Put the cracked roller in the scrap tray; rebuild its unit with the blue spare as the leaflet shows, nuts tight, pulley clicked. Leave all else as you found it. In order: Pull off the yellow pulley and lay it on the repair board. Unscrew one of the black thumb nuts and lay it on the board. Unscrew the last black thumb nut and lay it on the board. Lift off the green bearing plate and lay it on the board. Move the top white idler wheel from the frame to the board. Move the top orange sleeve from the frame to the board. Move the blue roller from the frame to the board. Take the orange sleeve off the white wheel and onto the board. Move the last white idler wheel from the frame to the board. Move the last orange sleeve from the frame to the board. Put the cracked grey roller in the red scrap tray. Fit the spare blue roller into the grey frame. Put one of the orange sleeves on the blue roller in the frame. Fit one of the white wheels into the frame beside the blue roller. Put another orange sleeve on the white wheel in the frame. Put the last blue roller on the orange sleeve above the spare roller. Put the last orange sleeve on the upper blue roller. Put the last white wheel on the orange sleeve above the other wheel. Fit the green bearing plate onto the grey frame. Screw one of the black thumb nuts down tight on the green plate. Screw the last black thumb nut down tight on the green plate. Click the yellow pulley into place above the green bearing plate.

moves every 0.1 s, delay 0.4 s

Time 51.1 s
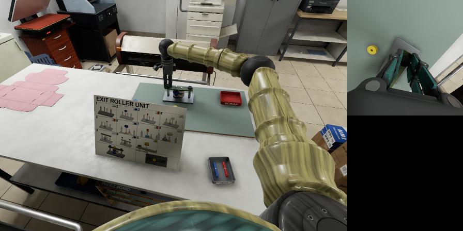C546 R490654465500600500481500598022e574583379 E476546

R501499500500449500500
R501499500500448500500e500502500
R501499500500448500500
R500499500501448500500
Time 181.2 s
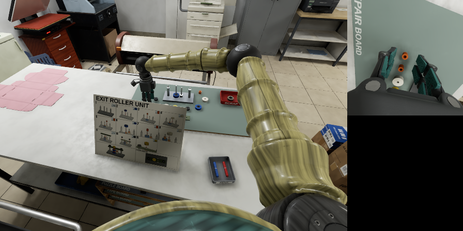C546 R461666442500600500516500599051e559574382 E476546

R500512500
R500509500
hold
R500501499
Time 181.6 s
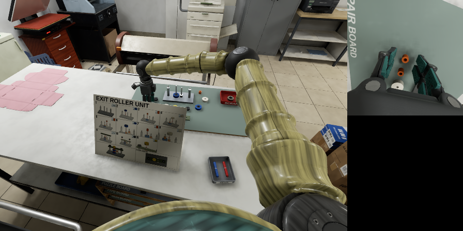C546 R461672441500600500516500599051e558576382 E476546

hold
hold
R499499500500500500460
R499499500500500500460
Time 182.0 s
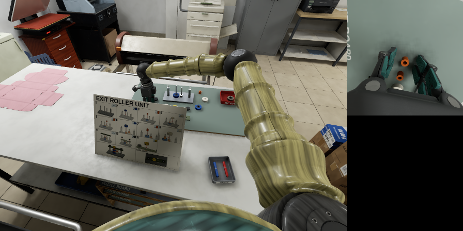C546 R461676442500600500516500599051e558579382 E476546

R500500500500500500460
R500500499500500500465
hold
hold
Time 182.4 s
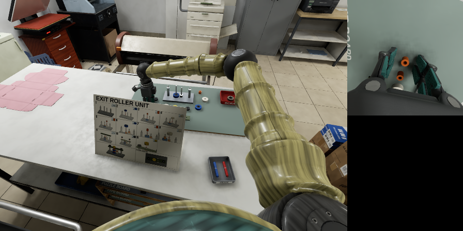C546 R461676442500600500516500599045e558579382 E476546

R500499500
R500494500
R500487500
R499481499
R500476499
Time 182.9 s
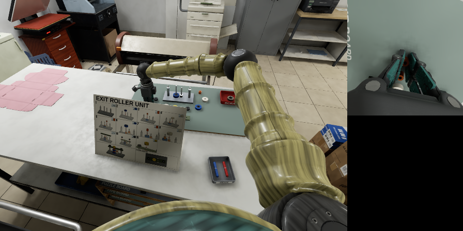C546 R461676441500600500516500599013e558579382 E476546

R503466501e508487499
R507458504
R518458509
R528463515
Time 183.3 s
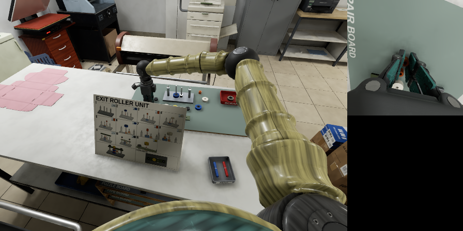C546 R461671441500600500516500599013e559576382 E476546

R537473520
R543484523
R546494524
R546498524
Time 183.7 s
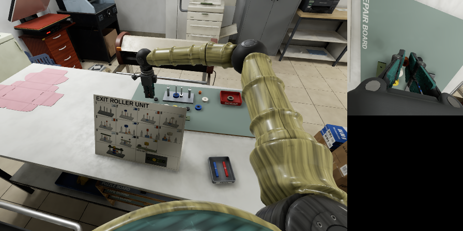C546 R465655444500600500516500599013e564569381 E476546

R545499524
R541499522e519506495
R531503516
R519507509
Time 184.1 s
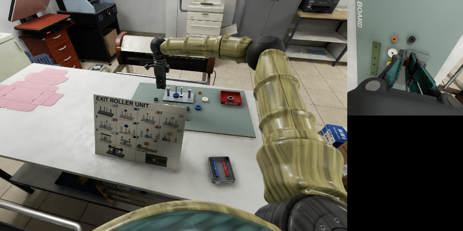C546 R483647453500600499516501599013e575566379 E476546

R508507504
R501504501
R499502499
R499501499
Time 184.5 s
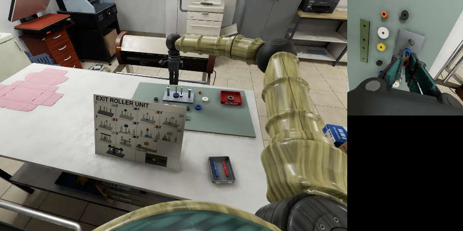C546 R501647462499600499516501599013e583567377 E476546

hold
hold
hold
hold
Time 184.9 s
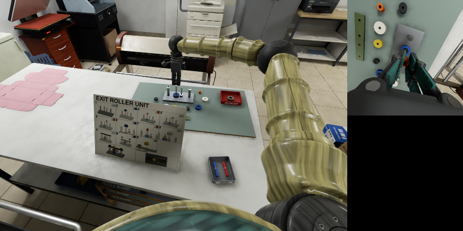C546 R503649463500600500516500599013e583568377 E476546

hold
R499501499
R499504499
R499505499
R499504500
R499504500
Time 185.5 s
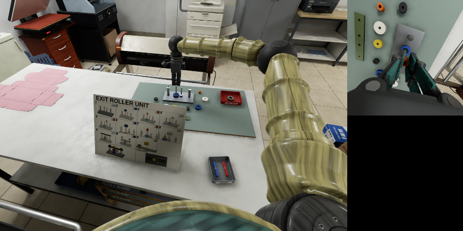C546 R503649463500600500516500599013e583569377 E476546

R500505499
hold
hold
hold
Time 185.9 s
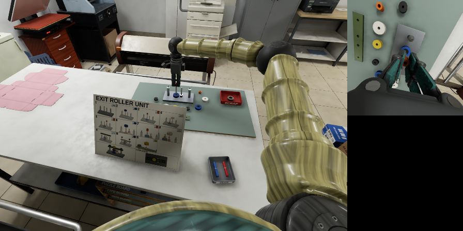C546 R503651463500600500516500599013e583569377 E476546

R499508499
R499518500
R499526500
R500528499
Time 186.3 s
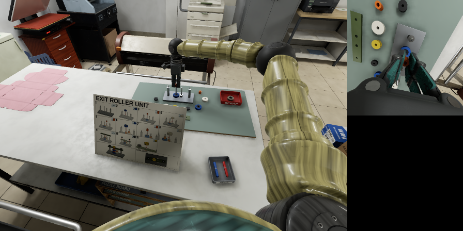C546 R503653463500600500516500599013e583570377 E476546

R500523499
R499516499
R499510499
R499506499
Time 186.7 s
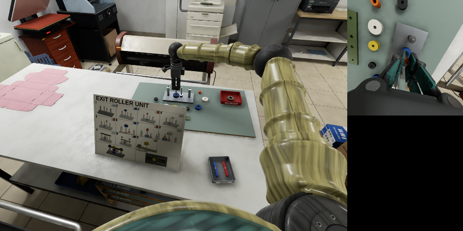C546 R503660463500600500516501599013e582573377 E476546

R499503500
hold
hold
hold
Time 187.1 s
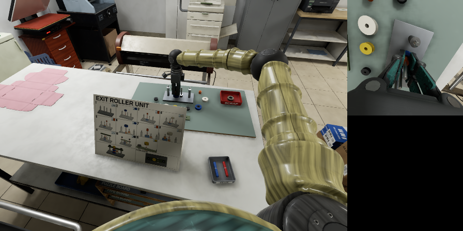C546 R503668463500600500516500599013e581576378 E476546

R499499499501500500540
R500499499500500500540
R500499499500500500540
R499500500500500500524
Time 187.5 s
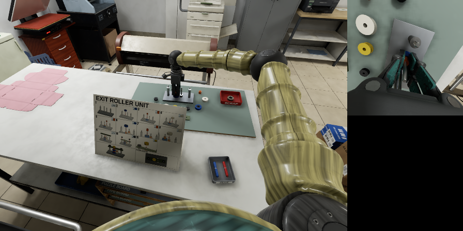C546 R503669463500600500516500599013e580577378 E476546

hold
hold
R500495499
R500488499
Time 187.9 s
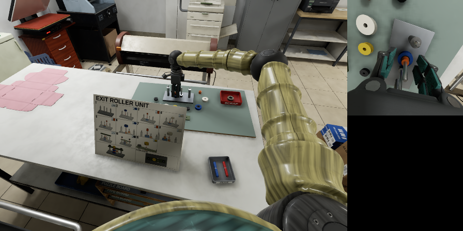C546 R503669463500600500516500599055e581577378 E476546

R500479499
R499471499
R499466500
R500466500
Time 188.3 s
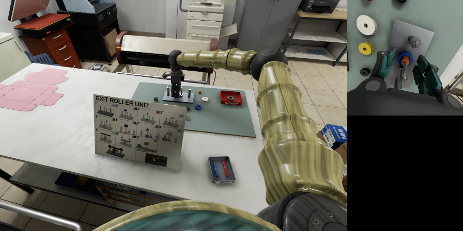C546 R503668463500600500516500599055e581577378 E476546

R509471498
R524481496
R538490494
R545496493e538500485
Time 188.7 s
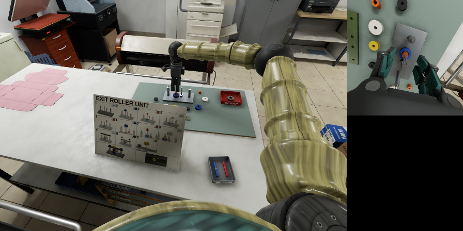C546 R503655463500600500516500599055e582571377 E476546

R547499492e539504484
R547500492
R547499492
R547499492
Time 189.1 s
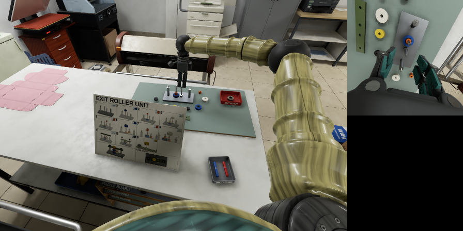C546 R515648461500600500516500599055e591567374 E476546

R545506492
R539516493
R526527495
R511534498
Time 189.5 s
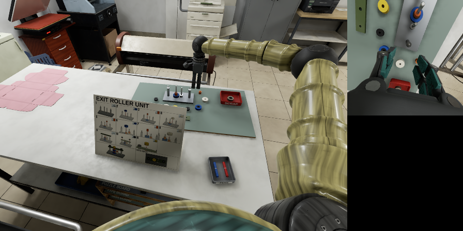C546 R536648458500600500516500599055e608568366 E476546

R502532499
R499522499
R498511499
R499504499
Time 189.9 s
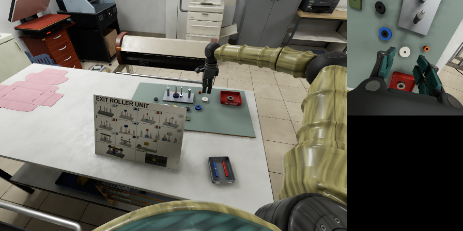C546 R550657455500600500516500599055e618571360 E476546

R499502499
hold
hold
hold
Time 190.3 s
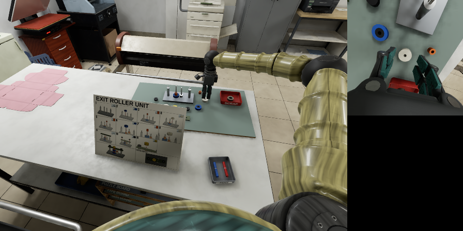C546 R551666455500600500516500599055e617574361 E476546

R499507499
R499515499
R499518500
R499517500
R500513499
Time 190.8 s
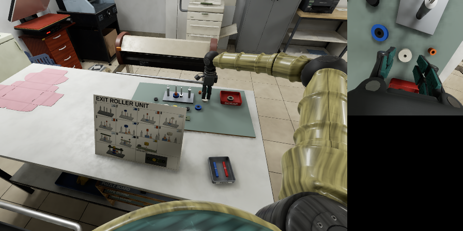C546 R551666455500600500516500599055e617574361 E476546

R500509499
hold
hold
hold
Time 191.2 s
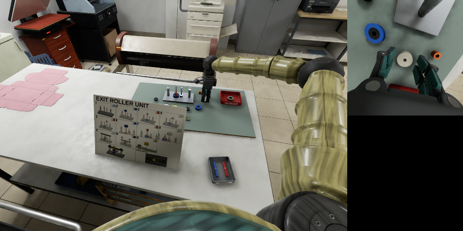C546 R550674455500600500516500599055e615576362 E476546

hold
R499499499500500500460
R499500499500500500460
R499500499500500500460
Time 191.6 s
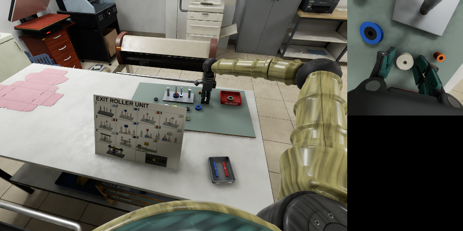C546 R550676455500600500516500599055e615577362 E476546

R500499499500500500490e502503500
R500499500500500500490e502503499
R500494500500500500490
R499487500
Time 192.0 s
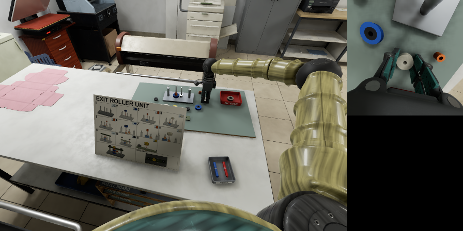C546 R550676455500600500516500599036e615577362 E476546

R499480499
R499476499
R497467500
R493460501
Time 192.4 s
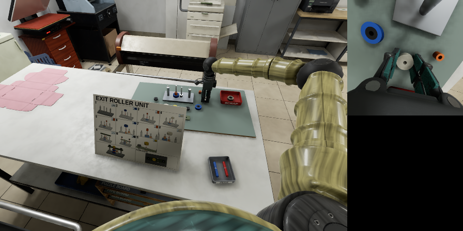C546 R550674455500600500516500599036e615577362 E476546

R483458502
R473461503
R462471505
R456482506e472496516
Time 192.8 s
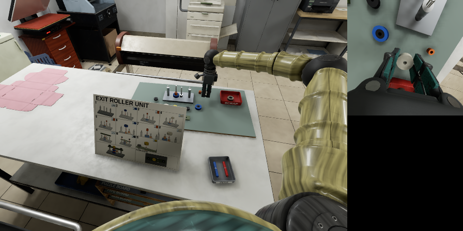C546 R550662455500600500516500599036e617573361 E476546

R452492507
R452498507
R453501507501500500500
R458503505
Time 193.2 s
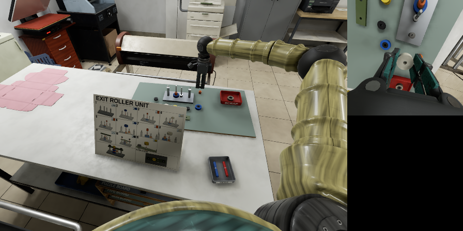C546 R537647457500600500516500599036e612567364 E476546

R473509502
R489513501
R498511500
R500505500
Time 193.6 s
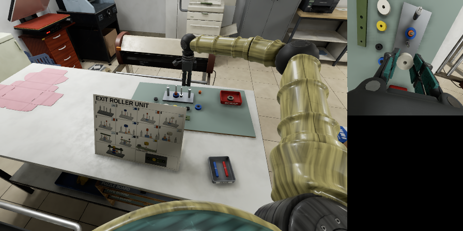C546 R517647461500600500516500599036e596567371 E476546

R500502499
hold
R500500499
hold
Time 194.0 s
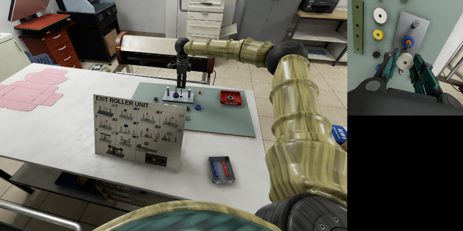C546 R511651461500600500516500599036e590568374 E476546

hold
hold
R498501500
R498504500
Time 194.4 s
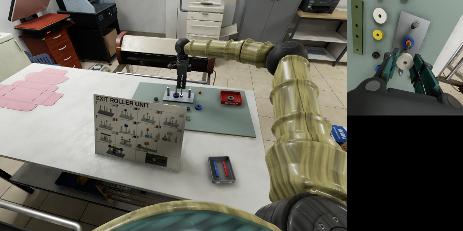C546 R512652462500600500516500599036e591569374 E476546

R499505500
R500505500
R500504499
R499505499
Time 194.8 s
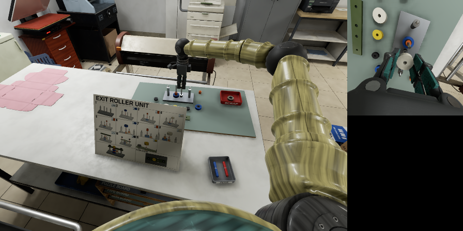C546 R511653462500600500516500599036e590569374 E476546

hold
hold
hold
R500499499
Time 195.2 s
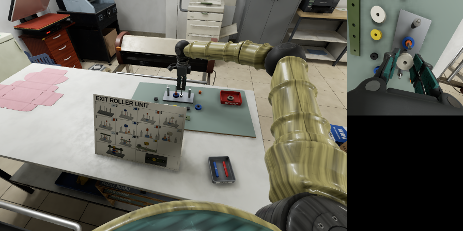C546 R512655462500600500516500599036e590570374 E476546

R500501499
R499511499
R499521500
R499525500
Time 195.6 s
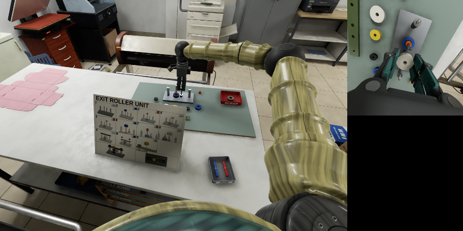C546 R511656462500600500516500599036e590570374 E476546

R499523499
R499516499
R500510499
hold
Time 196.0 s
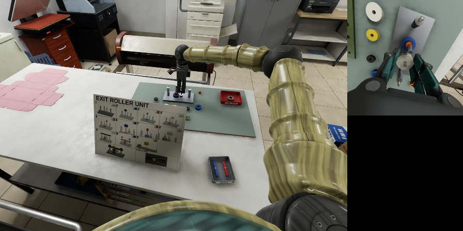C546 R512662462500600500516500599036e589572375 E476546

hold
hold
R499500499500500500515
hold
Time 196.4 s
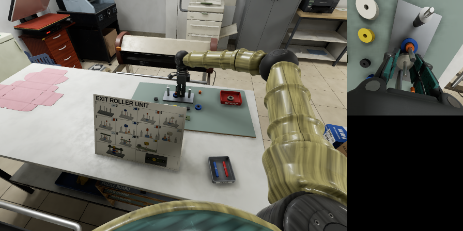C546 R512669462500600500516500599036e588576375 E476546

hold
hold
R500495500
R500488500
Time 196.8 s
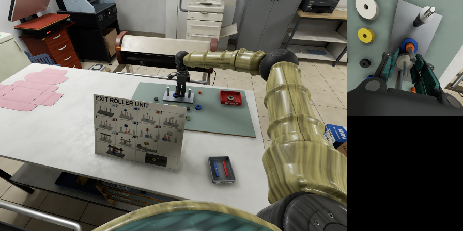C546 R511669462500600500516500599050e588576375 E476546

R499479499
R499472499
R499467499e505491498
R500466499e505490498
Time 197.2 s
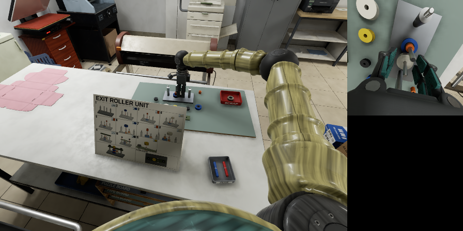C546 R512667462500600500516500599051e588575375 E476546

R508472503
R522481509
R534491512
R541497515
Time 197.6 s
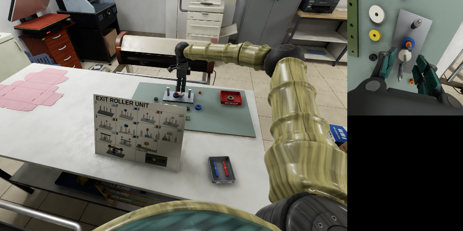C546 R511655462500600500516500599051e590571375 E476546

R544499516
R543500516
R539506514
R532518512
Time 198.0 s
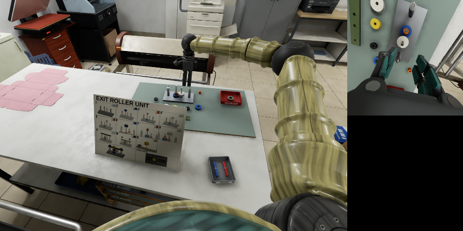C546 R522648466500600500516500599051e594568373 E476546

R522529508
R509534504
R501529500
R498519499
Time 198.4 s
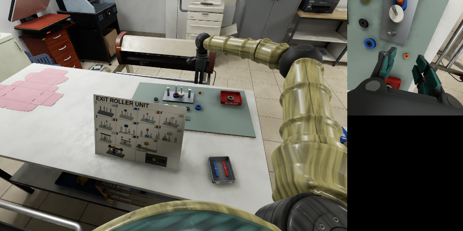C546 R541650472500600500516500599051e600570370 E476546

R499510498
R499505498
R499502499
hold
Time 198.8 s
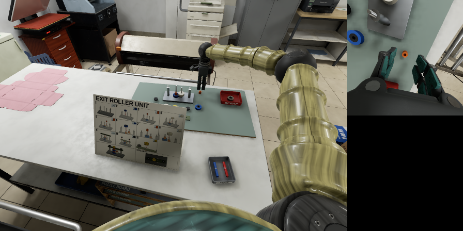C546 R545664474500600500516500599051e599575370 E476546

hold
hold
hold
R499507500
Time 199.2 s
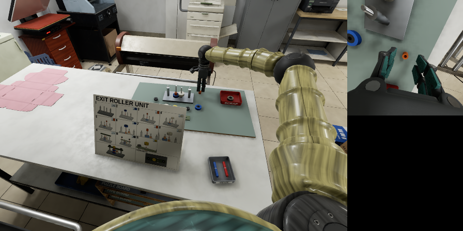C546 R545666474500600500516500599051e599577371 E476546

R499515500
R499518500
R500516500
R500512499
R500508498
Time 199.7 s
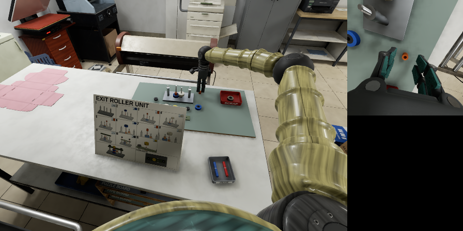C546 R545668474500600500516500599051e598577371 E476546

hold
hold
R499499500
hold
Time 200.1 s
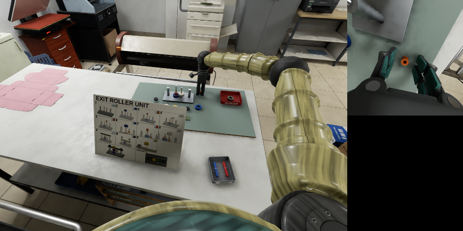C546 R545675474500600500516500599051e597580372 E476546

R499499499500500500460
R500499499500500500460
R500499499500500500460
R499500500500500500474
R499500500
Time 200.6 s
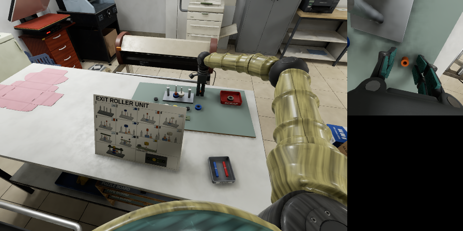C546 R545676474500600500516500599051e597581372 E476546

hold
R500499499
R500494499
R499487499e505498497
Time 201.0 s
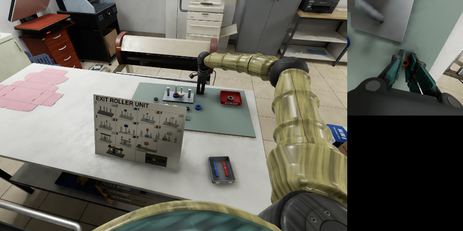C546 R545676474500600500516500599013e597581372 E476546

R499480499
R499475499
R496464499
R492456497
R481454493
